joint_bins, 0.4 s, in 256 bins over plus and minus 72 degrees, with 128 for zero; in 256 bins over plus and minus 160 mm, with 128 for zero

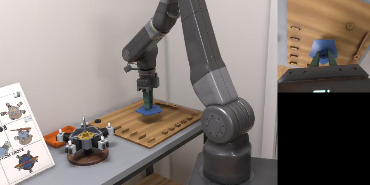R joints 31 30 97 0 53 -26, 395 -279 902, 0 0 -100, -8 -100 0, 27. Torso joints 405. Base. Camera -26 988 1424, 32 -89 -33, -94 -32 -6

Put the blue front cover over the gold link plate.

107 118 128 128 138 139 2 128 128 128 128
